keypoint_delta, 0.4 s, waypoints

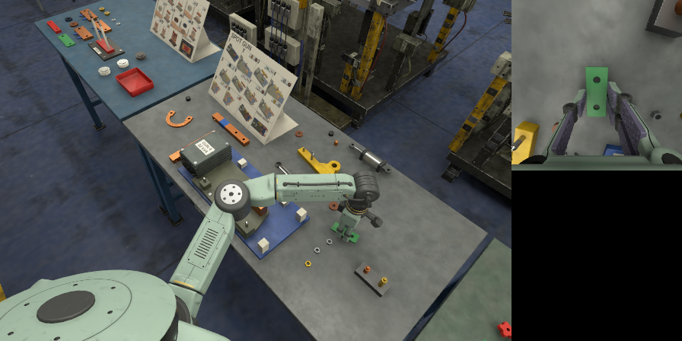R 300 985 525, 0 100 0, -59 0 -81, 33. Base. Camera 1005, 0 79 62, 100 0 0

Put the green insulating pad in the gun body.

R453448502494501490505501511 B500500500
